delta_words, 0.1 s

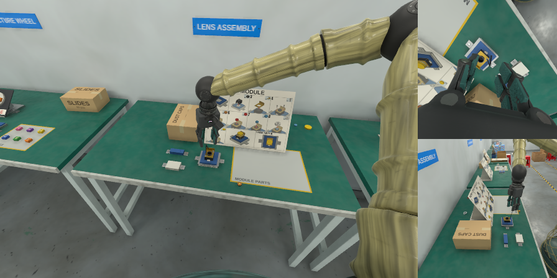R -7 503 585, -2 100 8, -96 0 -29, 46. Base. Camera 667, 0 65 76, 100 0 0

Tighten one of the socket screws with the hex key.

R left 2 down 6 near 2 tipaway 1 ccw 3 tipright 1 close 6 B500500500
